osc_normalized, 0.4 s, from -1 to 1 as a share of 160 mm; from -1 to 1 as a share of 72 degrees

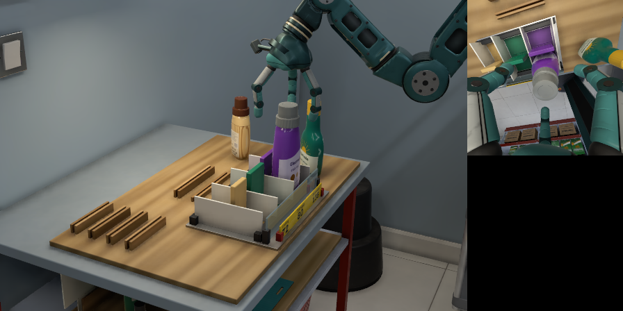R 508 -111 1084, 0 0 -100, -97 -23 0, 111, tips 0 -66 153, 54 31 153, -55 31 153. Base. Camera 734 1192 1519, -8 -92 -38, -100 8 0

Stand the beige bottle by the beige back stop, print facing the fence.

[0.016, -0.049, 0.201, 0.002, 0.006, -0.014, -0.10, 0.000, 0.070, 0.000, -0.081, -0.047, -0.001, 0.085, -0.052, -0.001, 0.000, 0.000, 0.000]
